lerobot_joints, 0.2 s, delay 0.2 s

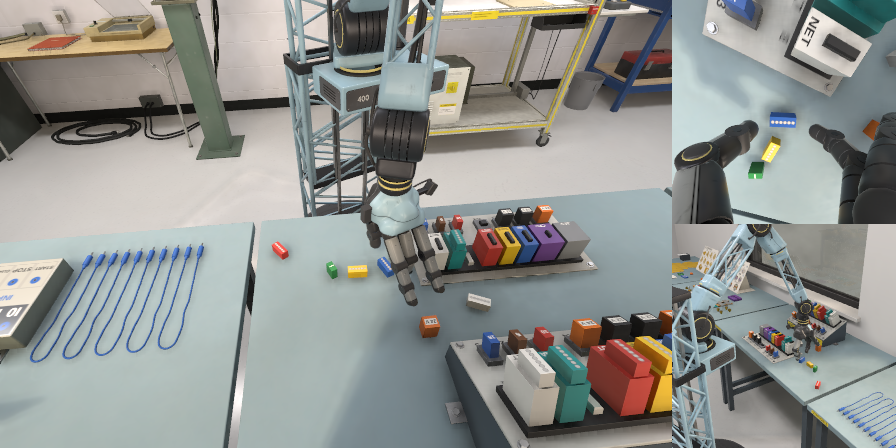R joints 11 37 -14 120 21 25 -43, 575 -218 55, 1 0 -100, 100 2 1, 69, tips 0 -47 176, 30 123 158, 0 45 178, -30 122 159. Torso joints 517. Camera 964 -509 585, -67 30 -68, 44 90 -3
{"j1.pos": 11.4, "j2.pos": 37.1, "j3.pos": -14.0, "j4.pos": 119.6, "j5.pos": 20.6, "j6.pos": 25.1, "j7.pos": -42.9, "grip.pos": 45, "thumb_x.pos": 0.0, "thumb_y.pos": -47.1, "thumb_z.pos": 175.9, "index_x.pos": 30.3, "index_y.pos": 123.4, "index_z.pos": 158.2, "middle_x.pos": 0.0, "middle_y.pos": 45.0, "middle_z.pos": 178.4, "ring_x.pos": -30.3, "ring_y.pos": 122.0, "ring_z.pos": 159.5, "t1.pos": 517.5}

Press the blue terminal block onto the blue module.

{"j1.pos": 11.8, "j2.pos": 37.5, "j3.pos": -13.6, "j4.pos": 119.7, "j5.pos": 20.6, "j6.pos": 24.7, "j7.pos": -43.4, "grip.pos": 43, "thumb_x.pos": 0.0, "thumb_y.pos": -45.1, "thumb_z.pos": 175.9, "index_x.pos": 30.3, "index_y.pos": 125.0, "index_z.pos": 156.7, "middle_x.pos": 0.0, "middle_y.pos": 43.0, "middle_z.pos": 178.4, "ring_x.pos": -30.3, "ring_y.pos": 125.1, "ring_z.pos": 157.3, "t1.pos": 517.4}
